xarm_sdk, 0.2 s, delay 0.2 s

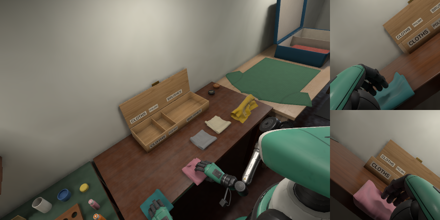R 419 -9 812, 64 10 -76, 75 11 65, 45, tips 15 16 124, 21 76 126, 4 75 125, -12 76 122, -27 77 109. L 426 262 811, 64 -7 -77, -76 7 -64, 47, tips 16 -18 124, 21 -78 125, 4 -81 125, -13 -77 122, -28 -79 109. Base. Camera 97 329 1692, 65 -40 -65, -62 -77 -15
right.set_servo_cartesian([418.7, -9.1, 811.7, 139.5, -0.1, 98.5])
right.set_gripper_position(394)
right.move_thumb(15.0, 15.8, 124.4)
right.move_index(21.1, 75.7, 125.5)
right.move_middle(4.4, 75.0, 125.4)
right.move_ring(-12.2, 76.2, 121.9)
right.move_little(-27.4, 76.9, 109.3)
left.set_servo_cartesian([426.0, 262.0, 811.0, -139.9, -0.7, -95.6])
left.set_gripper_position(412)
left.move_thumb(15.7, -18.1, 124.3)
left.move_index(20.5, -78.3, 125.3)
left.move_middle(4.0, -80.8, 125.4)
left.move_ring(-12.6, -77.3, 121.7)
left.move_little(-27.6, -78.8, 109.1)
base.move(0.0, 0.0, 0.0)

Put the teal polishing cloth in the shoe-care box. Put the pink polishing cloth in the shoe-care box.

right.set_servo_cartesian([414.5, -10.0, 813.7, 139.5, -0.1, 98.4])
right.set_gripper_position(257)
right.move_thumb(15.1, 24.6, 124.4)
right.move_index(21.0, 66.4, 125.6)
right.move_middle(4.4, 66.9, 125.4)
right.move_ring(-12.1, 67.1, 121.8)
right.move_little(-27.5, 68.6, 109.3)
left.set_servo_cartesian([420.8, 262.7, 813.4, -139.9, -0.7, -95.6])
left.set_gripper_position(279)
left.move_thumb(15.7, -27.5, 122.3)
left.move_index(20.5, -71.0, 124.3)
left.move_middle(4.1, -73.4, 124.4)
left.move_ring(-12.6, -71.0, 121.8)
left.move_little(-27.7, -72.4, 109.1)
base.move(0.0, 0.1, 0.0)
